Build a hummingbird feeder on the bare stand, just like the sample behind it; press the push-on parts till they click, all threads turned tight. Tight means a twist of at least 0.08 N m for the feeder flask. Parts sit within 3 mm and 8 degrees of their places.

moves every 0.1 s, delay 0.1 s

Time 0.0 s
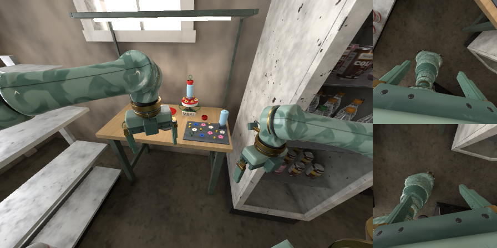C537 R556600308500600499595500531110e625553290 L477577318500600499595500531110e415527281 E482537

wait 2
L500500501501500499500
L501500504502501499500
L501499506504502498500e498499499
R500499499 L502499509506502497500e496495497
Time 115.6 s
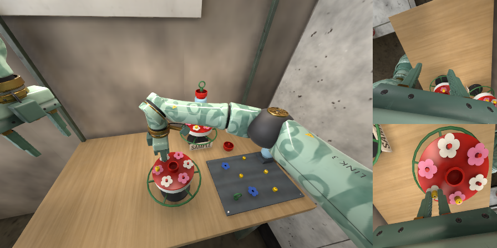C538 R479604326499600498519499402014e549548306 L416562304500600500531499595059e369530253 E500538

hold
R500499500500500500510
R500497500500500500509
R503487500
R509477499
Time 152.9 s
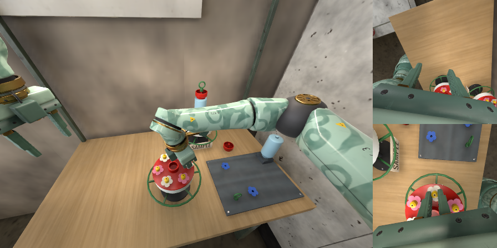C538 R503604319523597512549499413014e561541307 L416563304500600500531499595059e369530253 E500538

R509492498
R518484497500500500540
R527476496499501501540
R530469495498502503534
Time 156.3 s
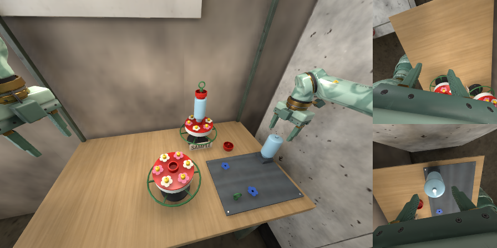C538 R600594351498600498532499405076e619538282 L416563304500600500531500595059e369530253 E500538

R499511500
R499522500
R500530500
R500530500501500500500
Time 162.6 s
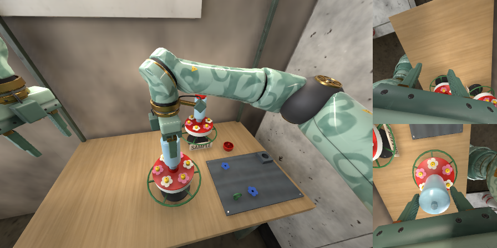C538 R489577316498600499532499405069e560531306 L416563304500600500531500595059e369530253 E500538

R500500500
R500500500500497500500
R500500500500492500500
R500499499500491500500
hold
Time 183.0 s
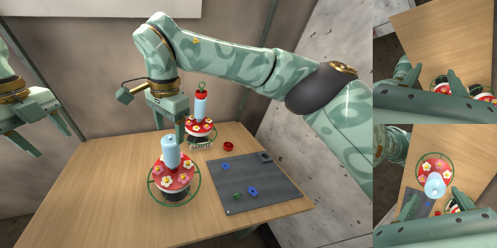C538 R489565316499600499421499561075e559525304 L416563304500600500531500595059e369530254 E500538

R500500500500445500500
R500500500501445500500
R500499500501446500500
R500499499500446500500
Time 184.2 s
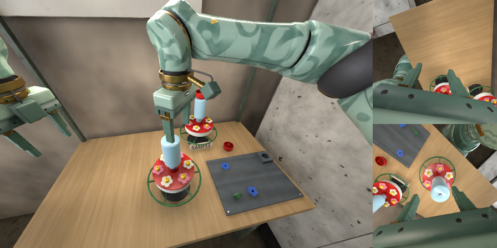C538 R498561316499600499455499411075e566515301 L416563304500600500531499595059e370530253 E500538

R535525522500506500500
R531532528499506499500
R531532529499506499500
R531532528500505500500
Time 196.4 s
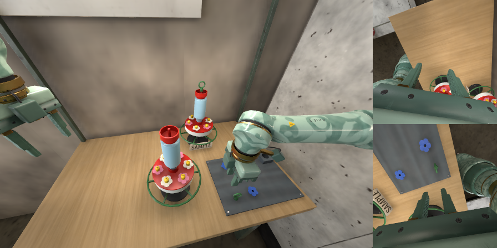C538 R541607304498600498508498400028e610541290 L416562304500600500531499595059e369530253 E500538

R523537493500501499500
R515532496
R508525498501501500500
R503514499
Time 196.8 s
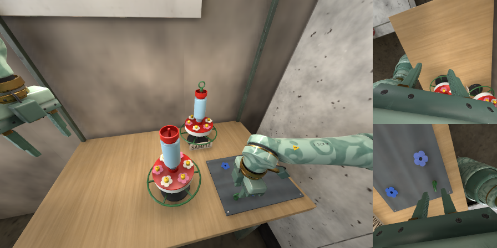C538 R549622302499600498507498400028e617549285 L416562304500600500531499595059e369530253 E500538

R500505499
hold
hold
R500508500
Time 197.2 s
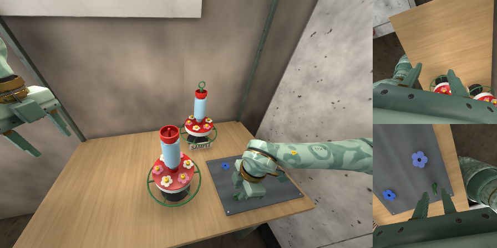C538 R550625302499600499507499400028e618551284 L416562304500600500531499595059e369530253 E500538

R500517500500499500500
R500522500500498500500
R500522500
R500520499500499500500
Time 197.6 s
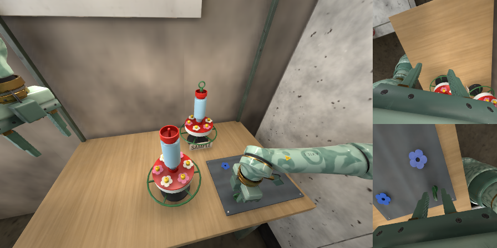C538 R550632302499600499508499400028e617554285 L416562304500600500531500595059e369530253 E500538

R501516499500499500500
R500508500
R500502500
hold
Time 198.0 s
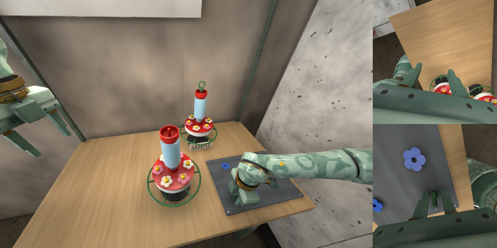C538 R550638302499600498509498400028e615558285 L416562304500600500531500595059e369530253 E500538

R500499500500500500471
hold
hold
hold
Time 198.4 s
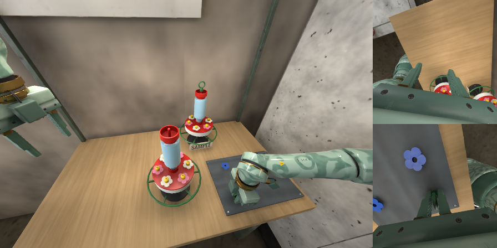C538 R550638302499600498509498400015e615558285 L416562304500600500531500595059e369530253 E500538

R500497499
R499486500
R496473501
R489462502500499500500
R482456503
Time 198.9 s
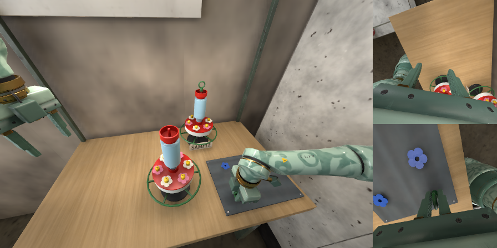C538 R549632302499600499509499400015e616555285 L416562304500600500531500595059e369530253 E500538

R476452505500498500500
R474452505
R473452505499499500500
R473451506499498500500
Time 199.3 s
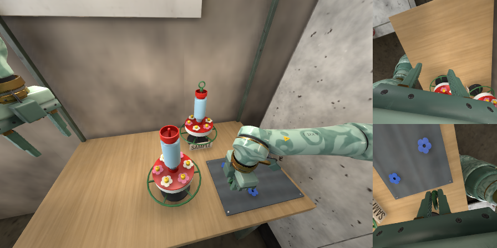C538 R540612304499600499512499401015e610545291 L416562304500600500531500595059e369530253 E500538

R473451506
R473452506500498500500
R473452506
R473451506500498500500
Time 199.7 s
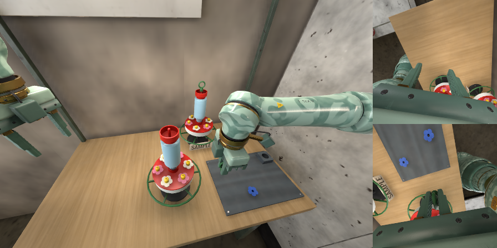C538 R529592307499600498514499401015e600534296 L416562304500600500531500595059e369530253 E500538

R473451505
R473452505500498500500
R473452506
R472453507501498501500
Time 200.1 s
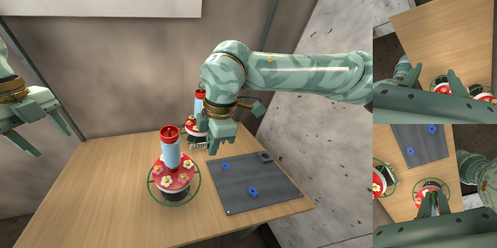C538 R517571309499600498517498401015e588521298 L416562304500600500531500595059e369530253 E500538

R468456507501498501500
R464462507500498500500
R461475509
R461490509501499500500
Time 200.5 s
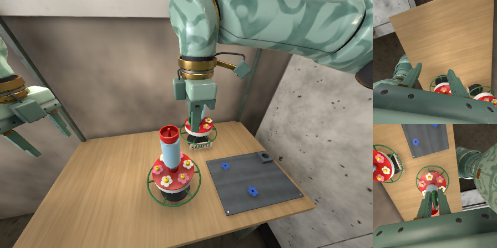C538 R506555312499600498520499402015e573509297 L416562304500600500531500595059e369530253 E500538

R471504508
R482511505501499501500
R492510503
hold
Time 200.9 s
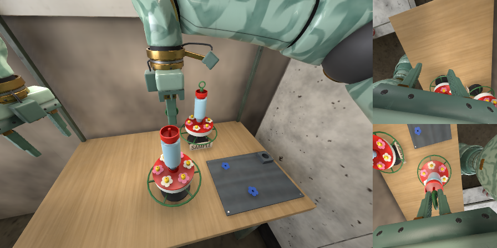C538 R491552315499600498521499402015e560508297 L416562304500600500531500595059e370530253 E500538

hold
hold
R497504500500501500500
R494508500500502500500
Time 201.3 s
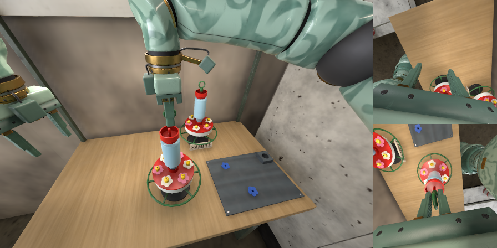C538 R490553316499600499521499402015e560509298 L416562304500600500531499595059e369530253 E500538

R494509500
R497508499
R500507499
R502506500
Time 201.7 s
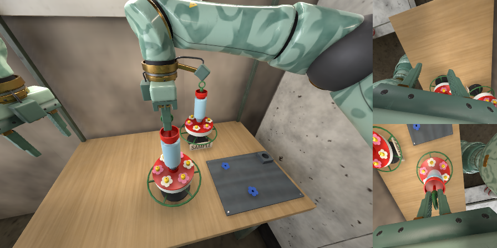C538 R488557316499600499520499402015e558511299 L416562304500600500531500595059e369530253 E500538

R502506500
R500505500
R500503500
hold
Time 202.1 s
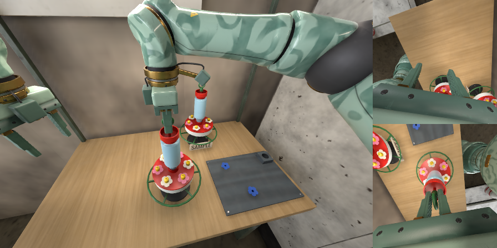C538 R488560316499600499520499402015e559512300 L416562304500600500531500595059e369530253 E500538

R500500499
hold
R500500499
R500504500
R500507500
R501508500
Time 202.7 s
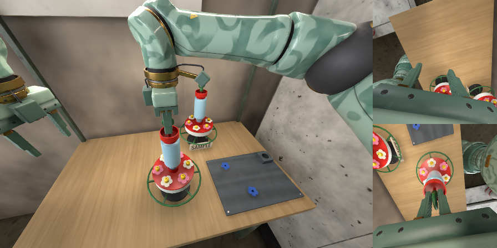C538 R489560316499600499520499402015e559513300 L416562304500600500531499595059e369530253 E500538

R501510501
R500510501
R500509501499500499500
R500506500
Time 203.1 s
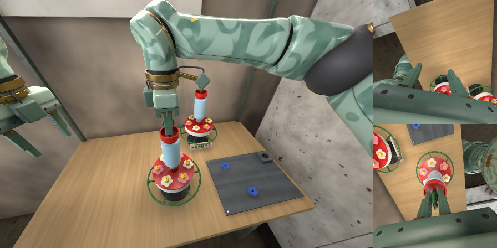C538 R489561316498600499520499402015e559513301 L416562304500600501531499595059e369530254 E500538

R500502500
R500501500500500500500
hold
hold
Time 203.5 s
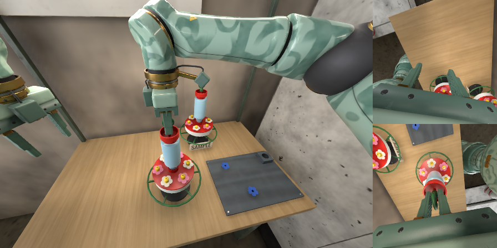C538 R489561316499600498520498402015e559513300 L416562304500600500531500595059e369530253 E500538

R500500500500500500509
R500499500
R500497499
R500495499
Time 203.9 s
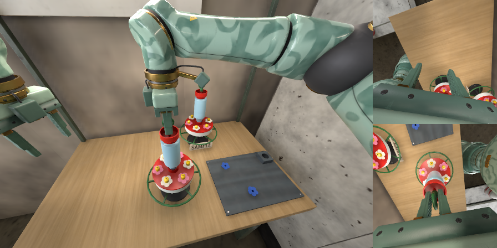C538 R489561316499600498520498402015e559513300 L416562304500600500531499595059e369530253 E500538

R500494499
R500495499501500500509
hold
hold
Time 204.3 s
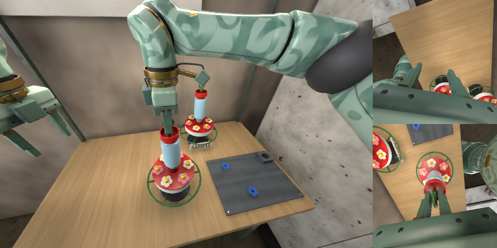C538 R489560316499600499520499402016e559512300 L416562304500600500531499595059e369530253 E500538

R500498500500500500510
R500498500500500500508
R500498499
R501487499
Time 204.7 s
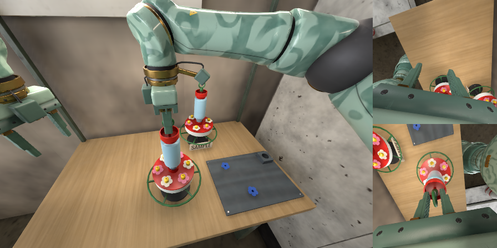C538 R488559316499600499520499402024e558512299 L416562304500600500531499595059e369530253 E500538

R504474499500500500536
R518472497500499500500
R534478496500498500500
R547491496500498500500
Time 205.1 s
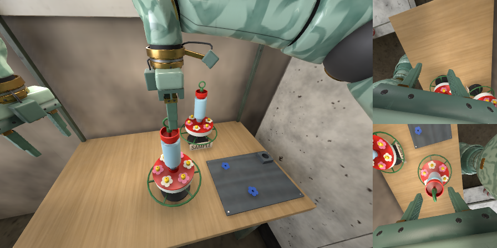C538 R494550315499600499521499402060e561507297 L416562304500600500531499595059e370530254 E500538

R553502495500498500500
R556508494499498499500e554510494
R556510494499497499500
R555511495500497499500
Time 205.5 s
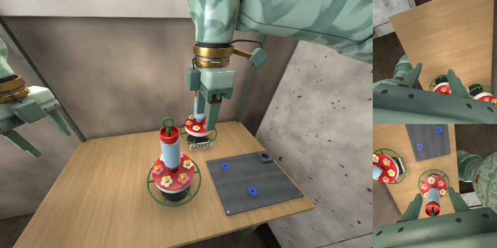C538 R515551314499600499524500403060e581508295 L416563304500600500531499595059e369530253 E500538

R555511494500498499500
R556510494500498499500
R556510494500498499500
R556510494500497499500
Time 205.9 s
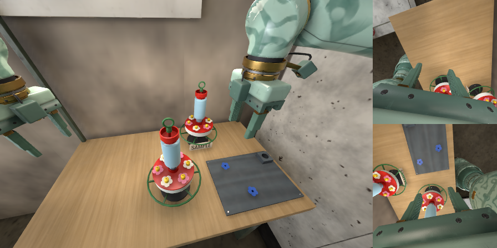C538 R539555312499600500527500404060e602512287 L416563304500600500531499595059e369530253 E500538

R555511495
R555511495499498499500
R553510495499498499500
R546509495500498499500
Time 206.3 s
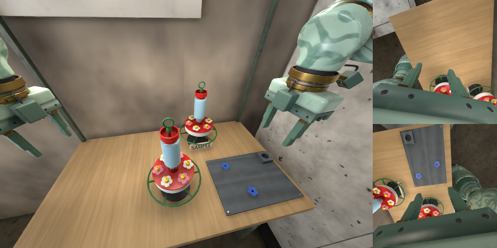C538 R561560310499600500531500405060e620518274 L416563304500600500531499595059e369530253 E500538

R537507496500498499500
R521504497
hold
R501500500
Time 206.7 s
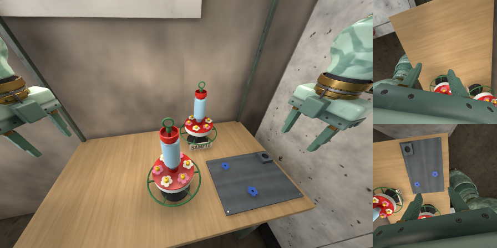C538 R574562309499600500533500405060e628523264 L416563304500600500531499595059e369530253 E500538

R500500500
hold
hold
hold
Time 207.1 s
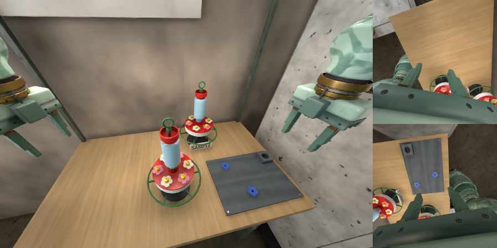C538 R574562309500600500533500405060e628522264 L416563304500600500531500595059e369530253 E500538

hold
hold
hold
hold
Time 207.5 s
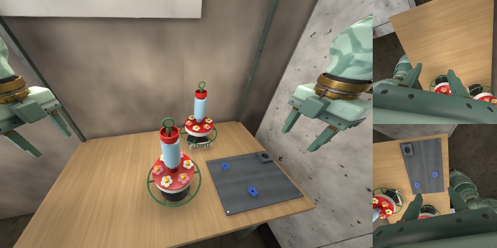C538 R574562309500600500533500405060e628522264 L416563304500600500531500595059e369530253 E500538

done
